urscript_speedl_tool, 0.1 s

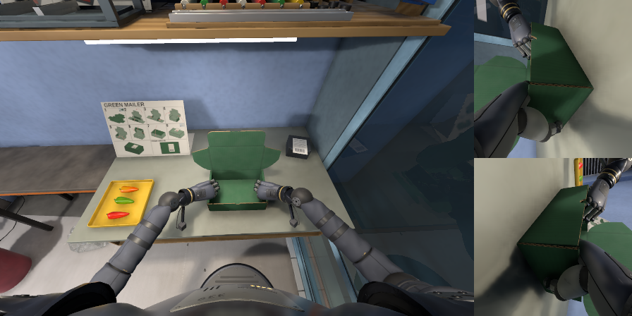R 122 670 366, -1 74 67, -100 1 -2, 4, tips 16 36 124, 22 55 125, 4 55 125, -13 55 121, -27 61 109. L -122 671 363, 5 76 65, -99 14 -8, 11, tips 15 -34 125, 21 -60 125, 4 -60 126, -13 -62 122, -27 -66 109. Base. Head 0 50. Camera 703, 0 77 64, 100 0 0

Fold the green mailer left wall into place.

speedl(in_tool([-0.004, -0.001, 0.005, -0.09, 0.03, 0.15]), a=5) # right
rq_move(255) # right
set_thumb([0.000, 0.000, 0.000]) # right
set_index([0.000, 0.000, 0.000]) # right
set_middle([0.000, 0.000, 0.000]) # right
set_ring([0.000, 0.000, 0.000]) # right
set_little([0.000, 0.000, 0.000]) # right
speedl(in_tool([-0.026, 0.000, -0.016, -0.21, -0.01, 0.18]), a=5) # left
rq_move(245) # left
set_thumb([0.000, -0.014, 0.000]) # left
set_index([0.000, 0.020, 0.000]) # left
set_middle([0.000, -0.019, -0.004]) # left
set_ring([0.000, 0.000, 0.000]) # left
set_little([0.000, 0.000, 0.000]) # left
set_base([0.000, 0.000, 0.00])
set_head([0.00, 0.00])
